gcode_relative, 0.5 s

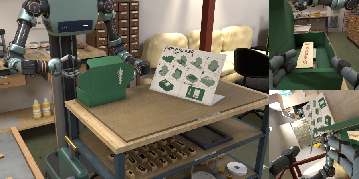R 485 -161 247, 16 98 -9, -25 -4 -97, 54, tips 0 -36 146, 12 35 147, -12 34 147. L 402 107 99, 3 -98 -19, -99 -1 -11, 65, tips 0 42 146, 12 -40 147, -12 -41 147. Base. Camera 1845 -741 636, -78 53 -33, 57 82 0

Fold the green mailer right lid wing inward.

T1 G91 G1 X0.7 Y-26.6 Z-0.7 A0.0 B0.0 C0.0 S54.2
T2 G91 G1 X-0.1 Y-0.4 Z0.1 A0.0 B0.0 C0.0 S70.0
